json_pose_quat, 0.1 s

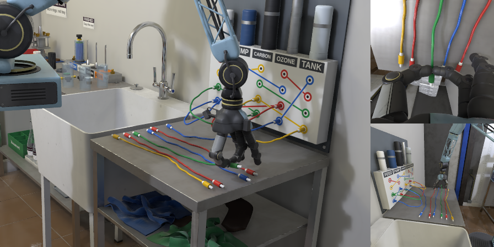R 640 -188 896, 1 -3 -100, 93 36 0, 0, tips 0 -12 157, 30 96 175, 0 10 160, -30 101 174. Base. Camera -33 -1335 1436, 40 87 -30, 91 -40 5
{"arm": {"position": [0.640, -0.188, 0.896], "rotation": [0.012, 0.566, 0.824, -0.007], "gripper": 0.000, "thumb": [0.000, -0.012, 0.157], "index": [0.030, 0.096, 0.175], "middle": [0.000, 0.010, 0.160], "ring": [-0.030, 0.101, 0.174]}, "base": [0.000, 0.000, 0.000]}

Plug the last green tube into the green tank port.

{"arm": {"position": [0.641, -0.189, 0.897], "thumb": [0.000, 0.007, 0.143], "index": [0.030, 0.095, 0.176], "middle": [0.000, -0.021, 0.135], "ring": [-0.030, 0.099, 0.175]}}
